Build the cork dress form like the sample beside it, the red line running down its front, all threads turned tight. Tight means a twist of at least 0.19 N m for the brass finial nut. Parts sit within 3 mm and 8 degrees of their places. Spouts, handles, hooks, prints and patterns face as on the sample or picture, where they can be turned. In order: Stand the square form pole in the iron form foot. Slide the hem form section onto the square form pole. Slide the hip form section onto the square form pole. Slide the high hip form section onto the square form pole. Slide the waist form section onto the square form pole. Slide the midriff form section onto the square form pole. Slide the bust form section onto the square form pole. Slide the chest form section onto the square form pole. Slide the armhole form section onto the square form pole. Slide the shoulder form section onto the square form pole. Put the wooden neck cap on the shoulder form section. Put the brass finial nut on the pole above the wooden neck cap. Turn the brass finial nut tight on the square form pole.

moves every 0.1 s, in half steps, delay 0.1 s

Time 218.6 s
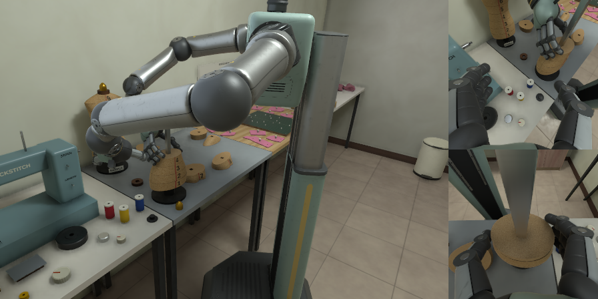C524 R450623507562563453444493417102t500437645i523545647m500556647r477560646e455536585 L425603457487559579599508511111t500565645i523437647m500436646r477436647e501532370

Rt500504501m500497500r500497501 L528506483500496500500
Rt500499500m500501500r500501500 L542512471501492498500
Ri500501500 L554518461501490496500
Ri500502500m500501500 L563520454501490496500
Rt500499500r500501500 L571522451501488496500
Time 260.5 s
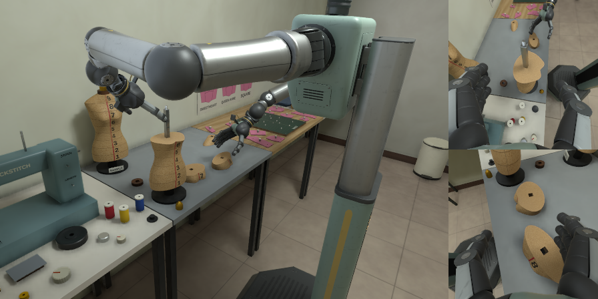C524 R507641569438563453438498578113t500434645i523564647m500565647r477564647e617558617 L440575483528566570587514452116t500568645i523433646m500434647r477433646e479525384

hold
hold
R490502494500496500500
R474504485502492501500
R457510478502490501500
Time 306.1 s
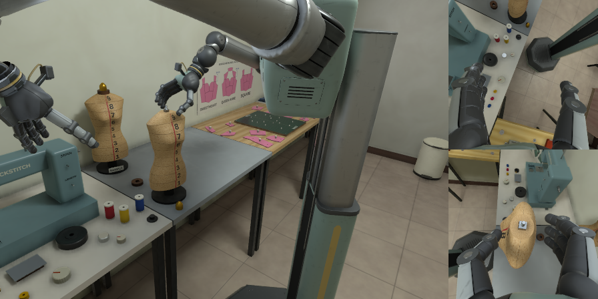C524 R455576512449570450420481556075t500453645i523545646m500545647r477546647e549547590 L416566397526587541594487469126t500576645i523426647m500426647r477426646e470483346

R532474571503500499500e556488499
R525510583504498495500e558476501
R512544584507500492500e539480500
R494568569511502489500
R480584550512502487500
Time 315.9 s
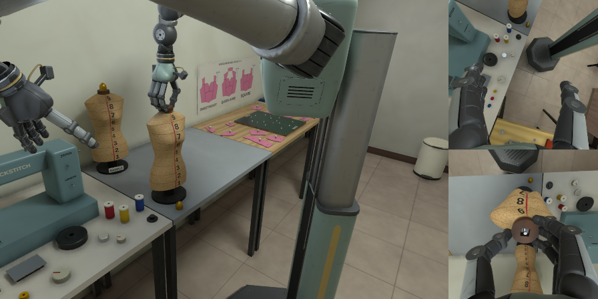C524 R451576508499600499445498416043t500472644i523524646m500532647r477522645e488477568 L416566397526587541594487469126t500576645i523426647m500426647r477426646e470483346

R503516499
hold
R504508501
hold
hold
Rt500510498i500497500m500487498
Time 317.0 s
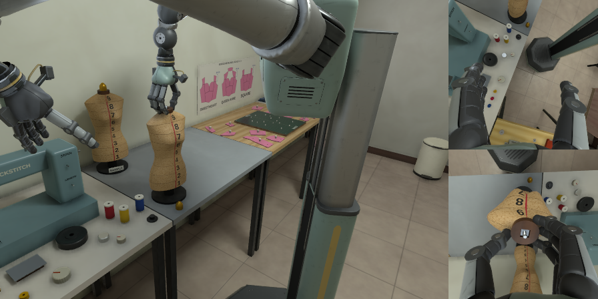C524 R451578508498600499445498416046t500471645i523525646m500534647r477522645e487479568 L416566397526587541594487469126t500576645i523426647m500426647r477426646e470483346

Rt500497500i500503500m500503501r500504501
Rt500492500i500510500m500506500r500512501
Rt500489500i500512500m500510500r500517501
Rt500492501i500509501r500515501
Rm500504500r500506501
Rt500498500m500499499
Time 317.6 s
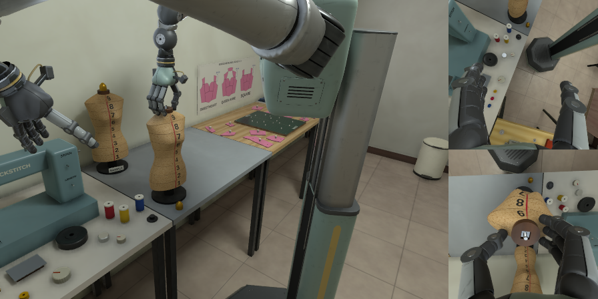C524 R451579508499600499445498416064t500462645i523536646m500543647r477538646e487479567 L416566397526587541594487469126t500576645i523426647m500426647r477426646e470483346

R504494501i500501500m500496500r500498500
R502478501m500496500e505486498
R500460500m500496500e509476495
R490446494m500497500e506470490
R472442484500498500500
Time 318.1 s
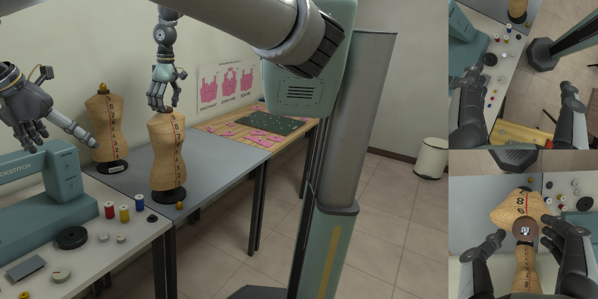C524 R451574508499600499445498416063t500460645i523538647m500540647r477538647e488476567 L416566397526587541594487469126t500576645i523426647m500426647r477426646e470483346

R444466469500496500500
R419494455501494503500
R412516445501494503500
R412526439501496503500e439512411
R424536437503496503500
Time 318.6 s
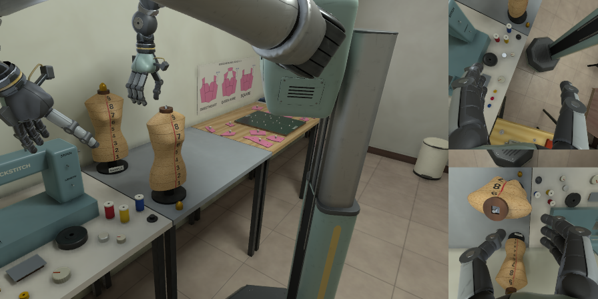C524 R434568498498600499448498414061t500460645i523538647m500539647r477538647e479473554 L416566397526587541594487469126t500576645i523426647m500426647r477426646e470483346

R437546436502494505500
R459562434
R480574438502498505500
R505586444502498505500e467548442
R526588450501498507500
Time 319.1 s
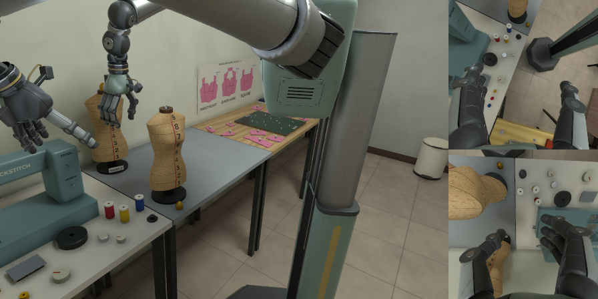C524 R418583481496600502451499413061t500460645i523538647m500539647r477538647e466482532 L416566397526587542594487469126t500576645i523426647m500426647r477426646e470483346

R542588459501500507500
R552590467502502505500
R558586480502502505500
R563588488502502505500e489556485
R567586499502504505500e492552488
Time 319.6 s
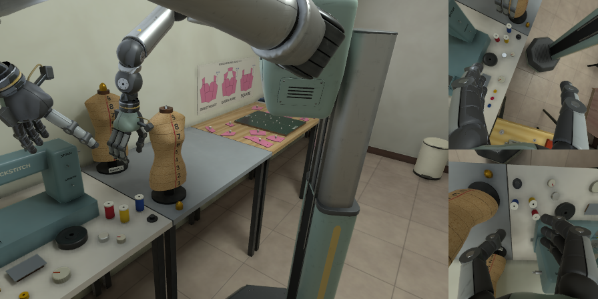C524 R429608470491599505451500413061t500460645i523538647m500539647r477538647e460496524 L416566397526587542594487469126t500576645i523426647m500426647r477426646e470483346

R570582508502506505500e495550491
R572578520501506507500
R571574526504504506500
R573572533504506506500e505578519
R573570538504506506500e510584530
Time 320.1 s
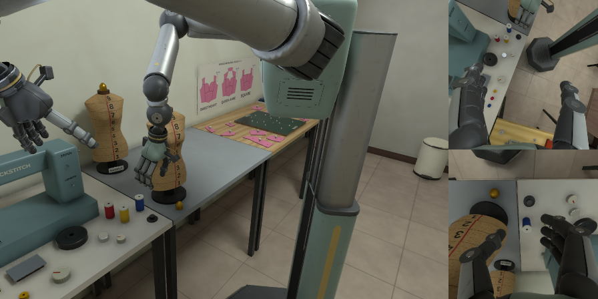C524 R447630473486599508447500415061t500460645i523538647m500539647r477538647e459511522 L416566397526587542594487469126t500576645i523426647m500426647r477426646e470483346

R567560542502506505500e516578535
R559550541502506505500e518566531
R545536533503504503500e517554526
R532526523503504503500e516546524
R517512511e511528515
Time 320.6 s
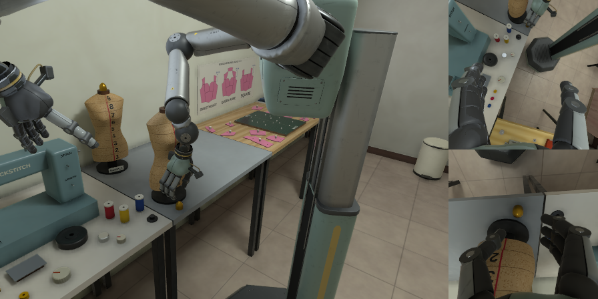C524 R463646483482598512443500418061t500460645i523538647m500539647r477538647e463530530 L416566397526587541594487469126t500576645i523426647m500426647r477426646e470483346

R507502505
hold
hold
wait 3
R499500502
hold
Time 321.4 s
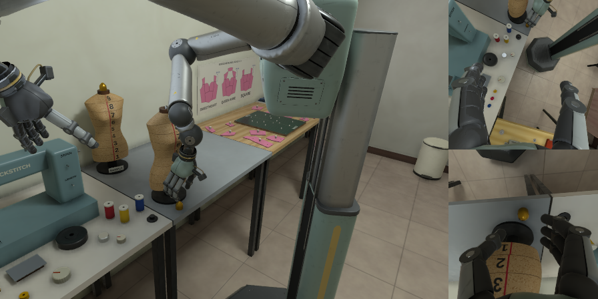C524 R465648484482597513442500419061t500460645i523538647m500539647r477538647e464534532 L416566397526587541594487469126t500576645i523426647m500426647r477426646e470483346

hold
R504498501
R504502501t500502500i500498500m500498500r500498500
R501518503t500505500i500495500m500495500r500495500
R500536504501500503500m500495500r500495500
R501548503t500505500i500495500m500495500r500495500
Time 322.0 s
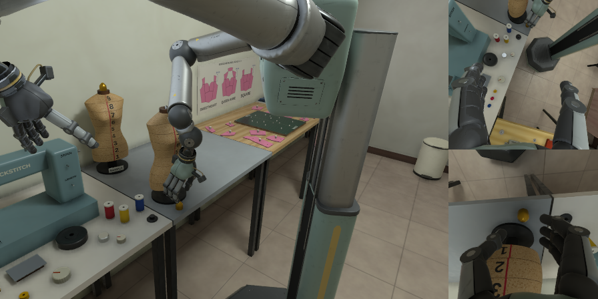C524 R465651485481597513442500419056t500462645i523535647m500536647r477535647e465535532 L416566397526587542594487469126t500576645i523426647m500426647r477426646e470483346

R501554503t500505500i500495500m500495500r500495500e521550506
R501544503t500505500m500495500r500496500e522544511
R503530503m500498500
R502514501t500513497i500493499m500493499r500493499
Rt500502500i500499500m500499500r500499500
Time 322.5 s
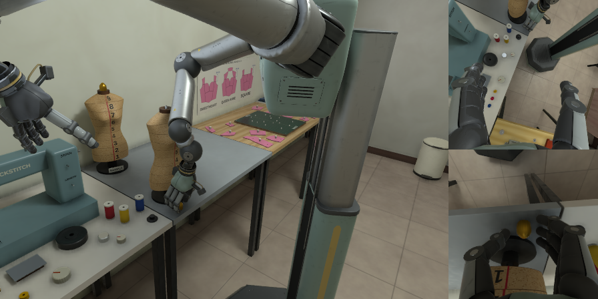C524 R465662485481597514442500419044t500468645i523530647m500530647r477530647e469545532 L416566397526587541594487469126t500576645i523426647m500426647r477426646e470483346

hold
Rt500496501
Rt500501500i500498500m500498500r500498500
Rt500505500i500494500m500494500r500494500
Rt500509500i500491500m500491500r500491500
Rt500511500i500489500m500489500r500489500
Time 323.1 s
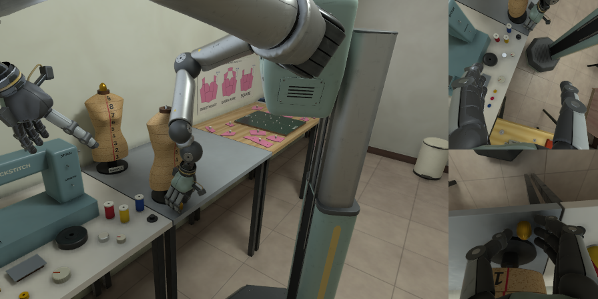C524 R465663485481597514442500419034t500473645i523525647m500525647r477525647e469545532 L416566397526587542594487469126t500576645i523426647m500426647r477426646e470483346

Rt500502500i500499500m500499500r500499500
Rt500506498i500497499m500497499r500497499
Rt500510496i500496498m500494498r500496498
Rt500512496i500494498m500493498r500494498
R502498501i500495499m500492498r500495499
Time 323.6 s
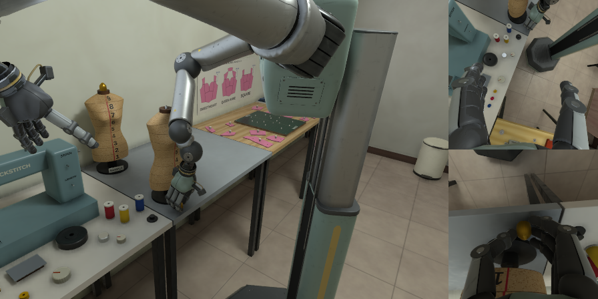C524 R464663485481597514442500419022t500481644i523517645m500521647r477517645e469545532 L416566397526587542594487469126t500576645i523426647m500426647r477426646e470483346

R502492501m500490497
R502486501i500498500m500488497r500497500
R502482501i500498500
R502482501
Rt500508498m500487496
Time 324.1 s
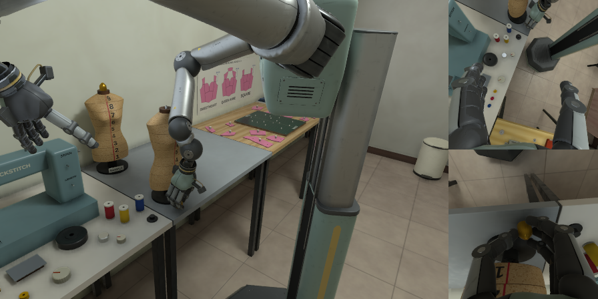C524 R465660485481597514442500419021t500483643i523512645m500522647r477512645e469544533 L416566397526587542594487469126t500576645i523426647m500426647r477426646e470483346

R501496503
hold
Rt500509497i500499500m500486496r500499500
R502494501
R502480501
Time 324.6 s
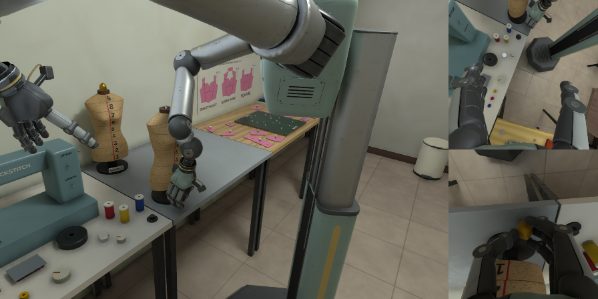C524 R464659485481597514442500419021t500484644i523511645m500522647r477511645e468544533 L416566397526587542594487469126t500576645i523426647m500426647r477426646e470483346

R498460499500498500500
R491442490500494500500e484462498
R484430476499488502500t500507498m500485496
R467426459501478503500
R454430447501470503500
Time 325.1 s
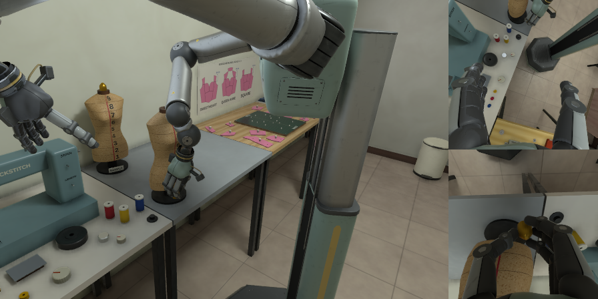C524 R461645481479597512448499415021t500483644i523511645m500522648r477511645e465536533 L416566397526587541594487469126t500576645i523426647m500426647r477426646e470483346

R447432444501466503500t500507498m500489496
R444430452501464503500t500506498i500501500r500501500e483442478
R443426460499462502500t500505499m500490497e488438487
R444426469500464500500i500502501r500502501e492442499
R442426479500464500500m500488497e496444511
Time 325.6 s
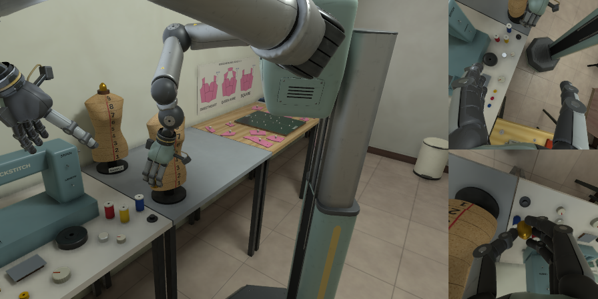C524 R446626467475597505479500402022t500482645i523512645m500521648r477511645e461521527 L416566397526587542594487469126t500576645i523426647m500426647r477426646e470483346

R442426490499462502500e501444520
R441424502499462502500t500505498m500491497e505444530
R441424513500464500500t500504498e508448533
R441424524501464498500t500503499i500501501m500492498r500501501e512448535
R444426533499464497500t500503499m500493498r500502500e517448543
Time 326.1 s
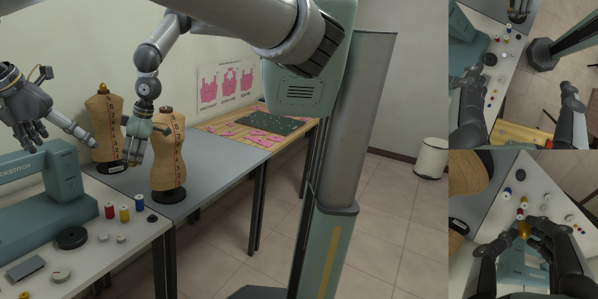C524 R429605466475597496514500401022t500481645i523513646m500521647r477513646e461506533 L416566397526587542594487469126t500576645i523426647m500426647r477426646e470483346

R456428541500464500500t500504499i500501500m500491498r500501500
R469426546500462500500m500492498
R488434547501464498500
R502436548500464500500
R517440548500462500500
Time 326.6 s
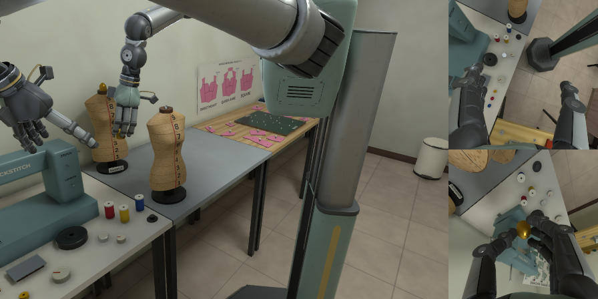C524 R420587477479597488547499412022t500481646i523514646m500520648r477514646e467493546 L416566397526587542594487469126t500576645i523426647m500426647r477426646e470483346

R529442550500462500500
R542446551502464501500e545466555
R552450553502464501500e549468554
R563450553501464498500
R570454552501464498500
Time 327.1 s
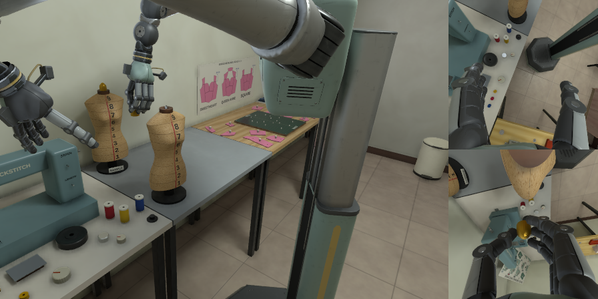C524 R430572491483597482575500434022t500481646i523514646m500520648r477514646e480484562 L416566397526587542594487469126t500576645i523426647m500426647r477426646e470483346

R571460548500468500500
R567466542500472500500
R554476532501478498500
R537484521501486498500
R520490510
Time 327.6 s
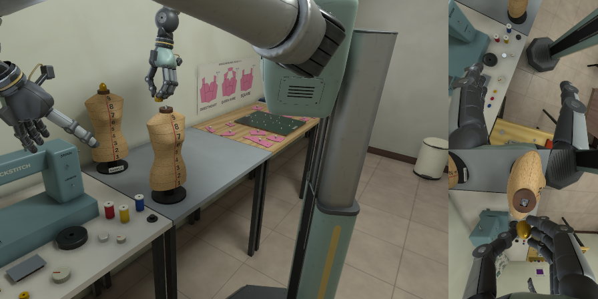C524 R447563502489597478590500455022t500481646i523514646m500520648r477514646e496482577 L416566397526587541594487469126t500576645i523426647m500426647r477426646e470483346

R507496503
hold
hold
hold
hold
hold
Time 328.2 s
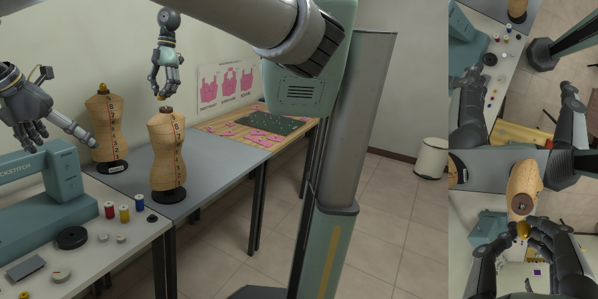C524 R448562503490597478590500457022t500481646i523514646m500520648r477514646e498482578 L416566397526587541594487469126t500576645i523426647m500426647r477426646e470483346

hold
R503498499
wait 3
R510508513
R514520525
R515524532e519512516
R514520529501498503500
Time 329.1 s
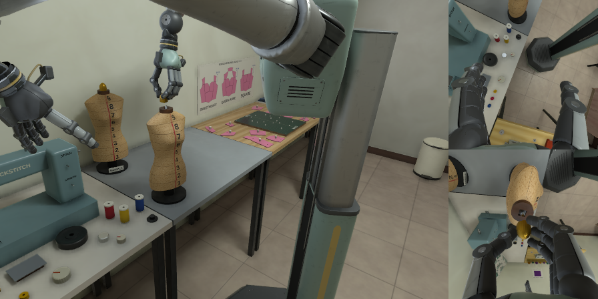C524 R450566506490597478590499457022t500481646i523514646m500520648r477514646e499483580 L416566397526587541594487469126t500576645i523426647m500426647r477426646e470483346

R509516514
R503512499
R499508491
R499508491
R500508496
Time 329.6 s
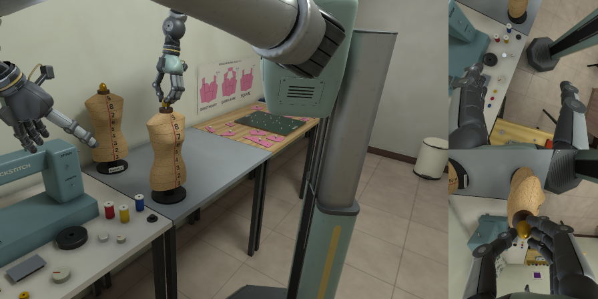C524 R451570508489597478590501457022t500481646i523514646m500520648r477514646e501485582 L416566397526587541594487469126t500576645i523426647m500426647r477426646e470483346

R502508501
hold
Rt500505498
hold
Ri500499500r500499500
R502504501501502498500t500508498i500498500m500490497r500498500
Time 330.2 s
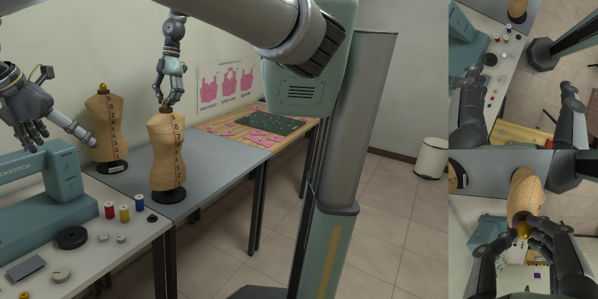C524 R451571508489597478590501457022t500481645i523514646m500520647r477514646e501486582 L416566397526587541594487469126t500576645i523426647m500426647r477426646e470483346

R504504500500510500500t500513496i500496499m500488496r500496499
R504504500500520500500t500516494i500495498m500486495r500495498
R504504500500528500500t500514494
R504504500500534500500t500512496m500486496
R504502500500538500500t500510497
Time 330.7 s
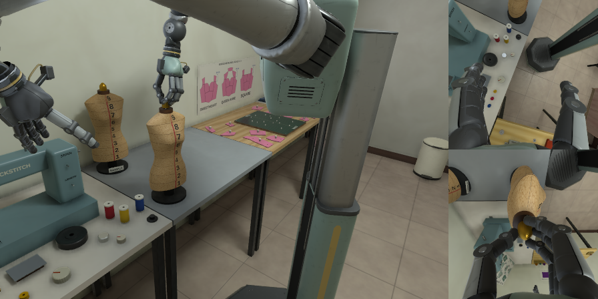C524 R451571507486597480584500446021t500484645i523509644m500522647r477509644e500486582 L416566397526587541594487469126t500576645i523426647m500426647r477426646e470483346

R504502500500538500500t500509497
R504502500502538501500i500501501m500486496r500501501
R504502500502538501500t500508497e487490488
R504502500500538500500m500487496
R504502500500538500500t500507497i500501500r500501500
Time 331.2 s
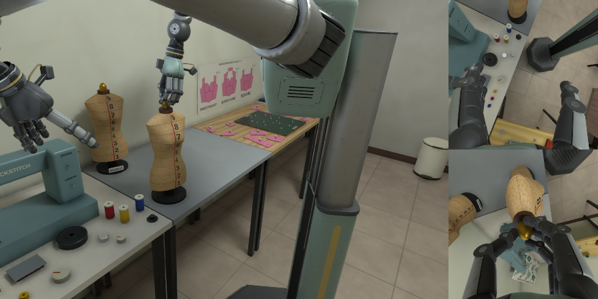C524 R451571507480597486560501420021t500483645i523509645m500522647r477509645e499485580 L416566397526587541594487469126t500576645i523426647m500426647r477426646e470483346

R504504500500538500500t500506498
R503502499500538500500i500501500m500488497r500501500
R503502499500538500500t500507497m500486496
R504502500500538500500t500509497i500499500m500485496r500499500e480488479
R504502500502538501500
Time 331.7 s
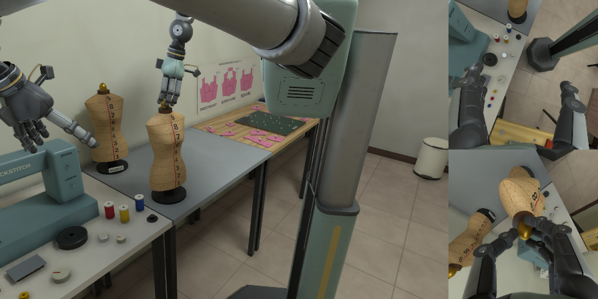C524 R451571507476597493529500404021t500483645i523510645m500521647r477510645e495483577 L416566397526587541594487469126t500576645i523426647m500426647r477426646e470483346

R503502499502538501500t500510497
R503502499500538500500e480474468
R504502500500538500500m500487496
R504502500500538500500t500508497i500501500r500501500e481480471
R504502500500538500500t500507497e483474467
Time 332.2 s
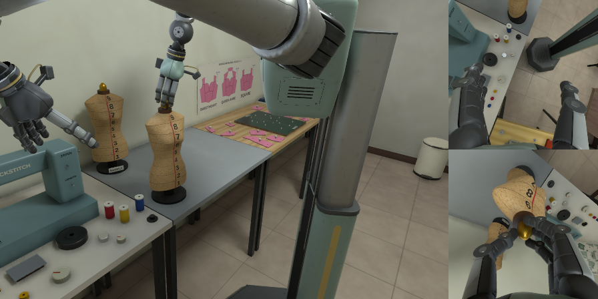C524 R451571507475597502493500400021t500483645i523509645m500521647r477509645e491477570 L416566397526587541594487469126t500576645i523426647m500426647r477426646e470483346

R502502501500538500500t500506498m500488497e484468464
R502502501500538500500
R502502501500538500500t500509497m500486496
R502502501500538500500i500499500m500485496r500499500e481490471
R504504501500538500500e486476464
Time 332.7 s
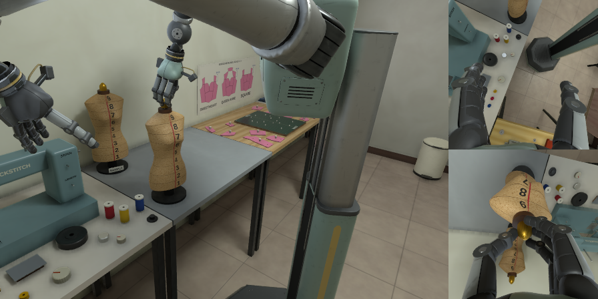C524 R451571507477597510459500409021t500482645i523510645m500521647r477510645e487472563 L416566397526587541594487469126t500576645i523426647m500426647r477426646e470483346

R504502501500538500500e489476463
R503502499501538498500m500487496
R502502501500538500500
R502502501500538500500
R501502503500538500500t500508497i500501500m500488496r500501500e485498477
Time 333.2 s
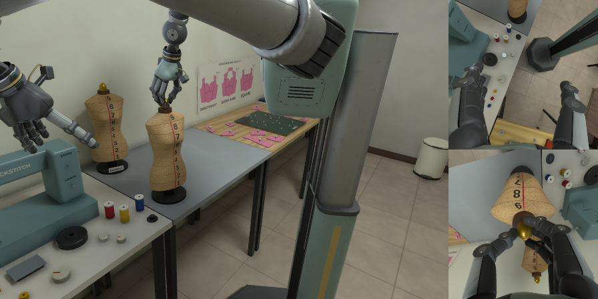C524 R451571506482597517430500429021t500483645i523509645m500521647r477509645e484467555 L416566397526587542594487469126t500576645i523426647m500426647r477426646e470483346

R502504501500538500500e493482469
R502502501500538500500e493482469
R502502501500540500500m500486496
R502502501500538500500t500510497i500499500m500485496r500499500
R502502501500532500500m500484495
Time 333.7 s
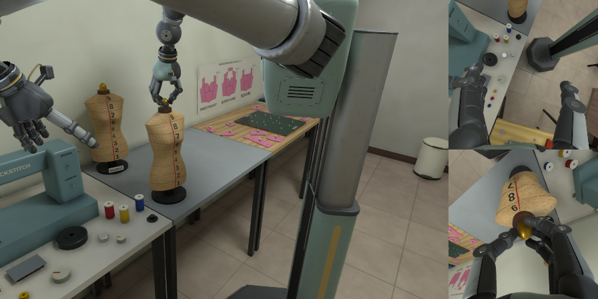C524 R451571506489597522409500458021t500483645i523510645m500521647r477510645e482464549 L416566397526587542594487469126t500576645i523426647m500426647r477426646e470483346

R503502503500524500500
R503502503500514500500m500485496
Rt500509497m500486496
Rt500508497i500501500m500487496r500501500
Rt500507498
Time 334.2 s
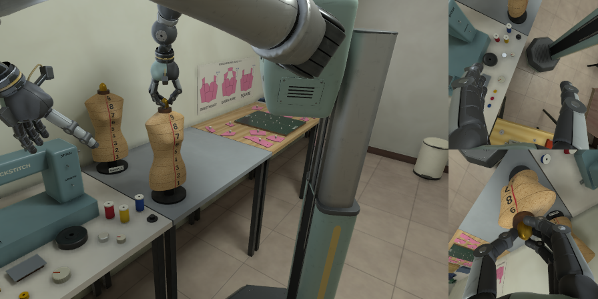C524 R450571506493597524403500475021t500483645i523509645m500521647r477509645e480465548 L416566397526587541594487469126t500576645i523426647m500426647r477426646e470483346

Rt500506498i500502500m500488496r500502500
Rt500497502i500510504m500496500r500513504
Rt500477506i500526506m500512503r500541507
Rt500460505i500541506m500535504r500568498
Rt500451499i500552498m500547499r500570485
Rt500460494i500534497m500534497r500546483
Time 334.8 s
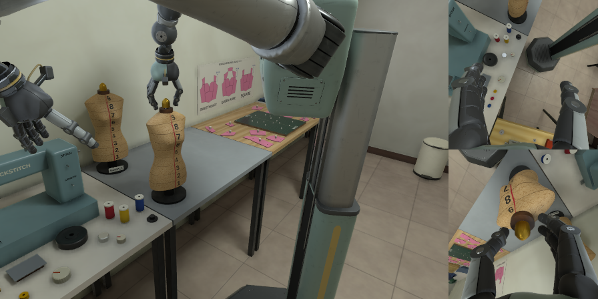C524 R450571506494597524403500475069t500457651i523542652m500543652r477562651e480465548 L416566397526587541594487469126t500576645i523426647m500426647r477426646e470483346

Rt500475494i500522495m500521495
Ri500510497m500511497r500513491
Rt500495498r500510492
R502500501498500499500t500499499i500501499m500500499 L505500504
R502500505492500499500t500503499i500496499m500494499 L510506513504496500500
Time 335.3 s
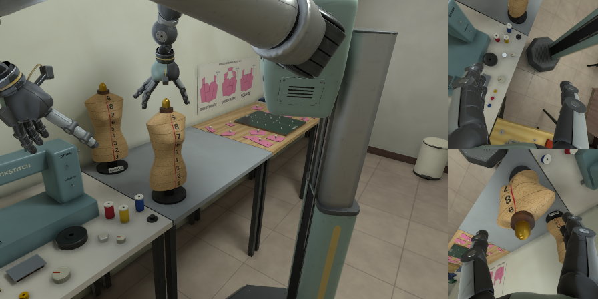C524 R451571506494597524403500475126t500426646i523573647m500573647r477600631e480465548 L416566397526587541594487469126t500576645i523426647m500426647r477426646e470483346

R501500507484500496500t500507500i500492500m500491500e519508540 L517514526509490499500
R503502510476500495500t500509500i500490500m500490500 L527524541512484498500
R503502510473500493500t500510500i500490500m500490500 L533530552516480498500
R503502510476500495500t500508499i500490500m500490500 L538538561520476497500
R501500507483496495500t500507499i500490500m500489500 L541540566523474501500
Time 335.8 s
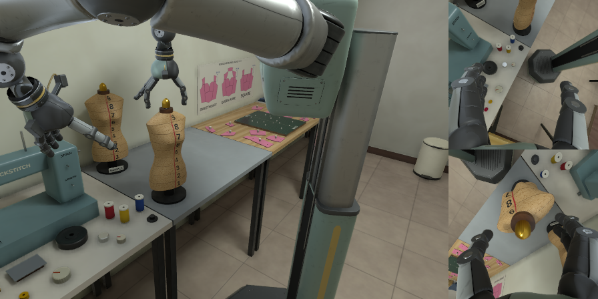C524 R450572508498600505403500475104t500437646i523560647m500559647r477599632e486469560 L422572407521582554597488480126t500576645i523426647m500426647r477426646e474492337

R499500502491478496500t500506499i500489500m500489500 L544542569525472501500e539564455
R498500499498458499500t500507500i500489500m500489500 L544542569525472501500
R499498497500438500500t500508500i500489500m500489500e497488490 L544542569525472503500
R499498497500422500500t500508500i500489500m500489500 L545544570525472503500
R500498500500416500500t500509500i500489500m500488500 L545542572526472506500
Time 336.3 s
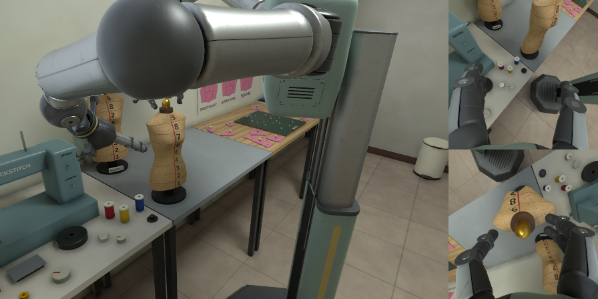C524 R450572508500600500419500441078t500447645i523544647m500542647r477599632e489470564 L433584427504568574600491503126t500576645i523426647m500426647r477426647e484509325

R500500500500412500500t500509500i500489500m500488500 L546546574525472508500
R501500498500414500500t500510500i500490500m500495500e492508499 L546544574525472508500
R501500496500416500500t500510500i500495500m500495500 L544544573524474510500
R501500498500416500500t500510500i500496500 L546546574523474511500
R501498496500414500500t500510500e498490488 L549548578523472511500e490582530
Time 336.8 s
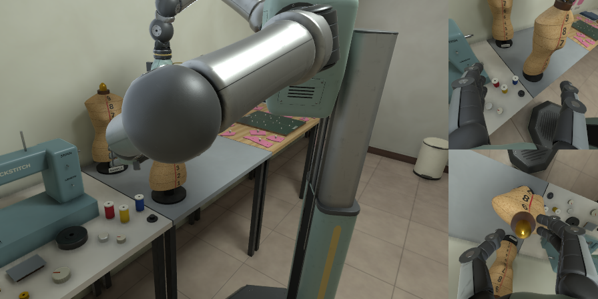C524 R449572507500600500487500401053t500460645i523531647m500530647r477599632e488470563 L443595447479549585596494527126t500576645i523426647m500426647r477426647e489524323

R503498497500414500500t500502499i500497499m500498499 L548546575523472513500
R503498497500414500500t500506499i500494499m500494499r500502498e496506500 L549546576523474513500
R503498497498414499500t500503500i500500499m500499500r500504497 L549548576520474514500
R503500497498414499500i500499500m500499500 L549548578519472516500
R505500498500416500500t500503500i500502500m500503500 L548546579519472516500e532634599
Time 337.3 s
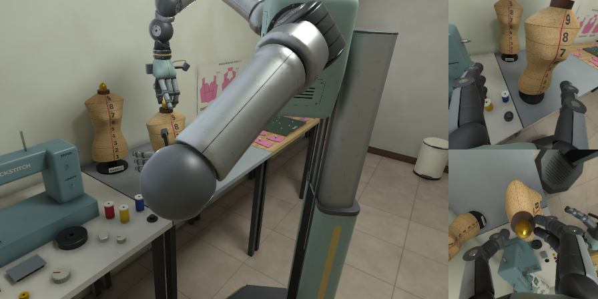C524 R449572506500600499563499422041t500467645i523527646m500526646r477600631e488470562 L454607467454528584587497549126t500576645i523426647m500426647r477426647e488552336

R508498497499414502500m500502500 L551548578519474518500e544628612
R507498499499414502500 L545542572517476517500e553608610
R507498499500414500500e494512504 L539536563513478516500e558588603
R505498498500414500500 L530526549510484513500
R504500500500414500500 L523520535507488509500
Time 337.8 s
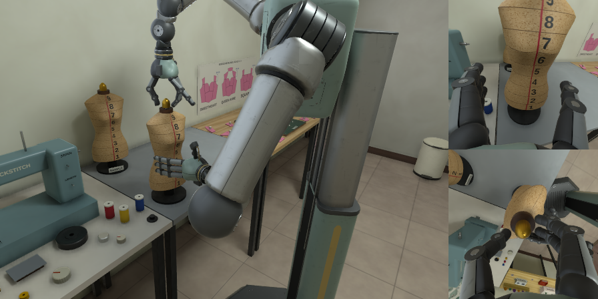C524 R451572505500600499600500493041t500469645i523528646m500528646r477603629e488469562 L465618485434507574575499567126t500576645i523426647m500426647r477426647e500582363

R504500500500416500500 L511508515
R507498499500414500500e503488493 L505502504
R507496499500414500500e501502503
R506498500500414500500
R506500502500416500500 L503498499
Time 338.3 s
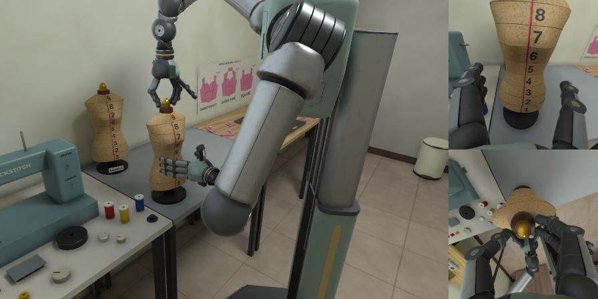C524 R452572506500600500574500567041t500470645i523528646m500528646r477603629e488469562 L466620488431504572572500569126t500576645i523426647m500426647r477426647e505587371

R503498503500416500500
R506498502500414500500
R506498502500414500500e500506504
R503498503500414500500e498514510
R501500503500414500500
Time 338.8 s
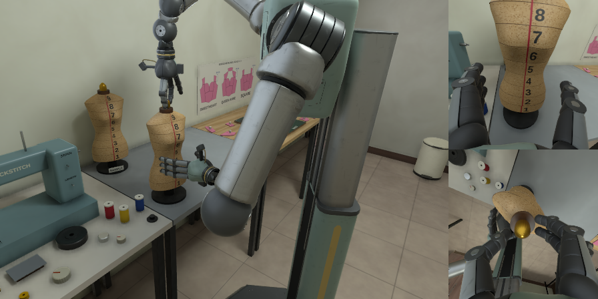C524 R452572507500600500503500600041t500470645i523528646m500528646r477603629e489469563 L466620488431504572572500569126t500576645i523426647m500426647r477426647e505587370

R501498503500414500500
R501498503500416500500
R501498503500414500500e503490497
R499498502500416500500
R500498500500430500500
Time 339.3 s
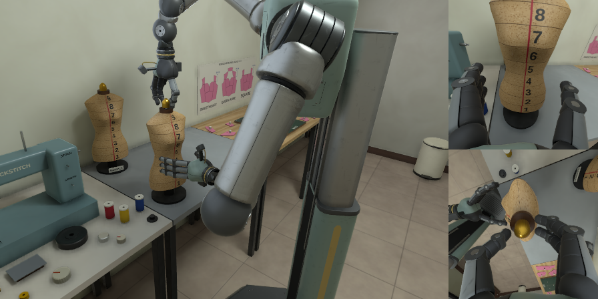C524 R452572508500600500429500571041t500470645i523528646m500528646r477603629e489469564 L466620489431504572572500569126t500576645i523426647m500426647r477426647e505587370

R500498500500444500500
R500498500500470500500
R502498501500490500500
R503500499
hold
